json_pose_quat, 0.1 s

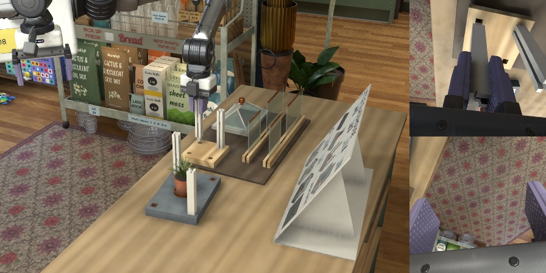R 516 50 390, 0 0 -100, 0 -100 0, 94. L 286 468 149, 0 0 -100, 67 74 0, 17. Base. Camera 1707 65 840, -85 25 -47, 29 96 -1
{"right": {"position": [0.516, 0.050, 0.390], "rotation": [0.000, -1.000, 0.001, -0.001], "gripper": 0.094}, "left": {"position": [0.286, 0.468, 0.149], "rotation": [0.000, 0.362, 0.932, 0.000], "gripper": 0.017}, "base": [0.000, 0.000, 0.000]}

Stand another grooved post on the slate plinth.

{"left": {"position": [0.306, 0.440, 0.169], "rotation": [0.001, 0.304, 0.953, 0.000], "gripper": 0.000}}
